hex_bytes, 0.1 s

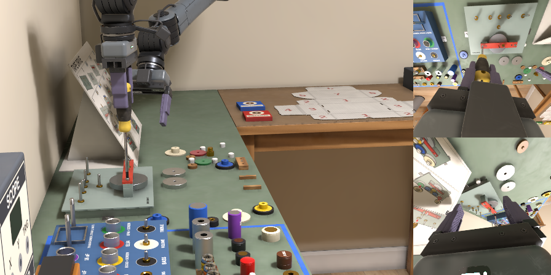R -160 399 1582, -12 84 -53, 97 -1 -22, 90. L -173 295 1336, 2 100 1, 13 -1 99, 31. Base. Camera 526, 0 27 96, 100 2 0

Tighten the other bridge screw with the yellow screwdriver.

8008008008008008000A48027FB800806806ACAFEF800800800
